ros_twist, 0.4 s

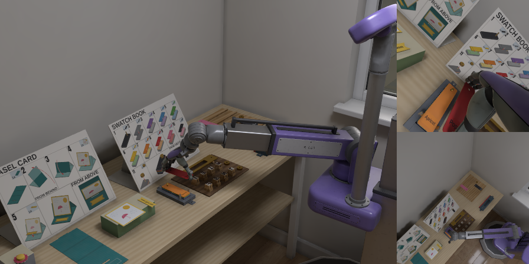R 597 437 89, -8 -5 -100, 100 1 -8, 93, tips 15 -19 117, 22 113 113, 4 111 121, -13 111 116, -28 102 98. Base. Camera -493 1775 1135, 53 -72 -45, -81 -59 0

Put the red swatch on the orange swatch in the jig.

twist: {linear: {x: -0.007, y: 0.057, z: -0.046}, angular: {x: 0.00, y: 0.00, z: 0.00}}
gripper: {position: 0.093}
thumb: {thumb_x: 0.000, thumb_y: 0.000, thumb_z: 0.000}
index: {index_x: 0.000, index_y: 0.000, index_z: 0.000}
middle: {middle_x: 0.000, middle_y: 0.000, middle_z: 0.000}
ring: {ring_x: 0.000, ring_y: 0.000, ring_z: 0.000}
little: {little_x: 0.000, little_y: 0.000, little_z: 0.000}
cmd_vel: {linear: {x: 0.000, y: 0.000}, angular: {z: 0.000}}
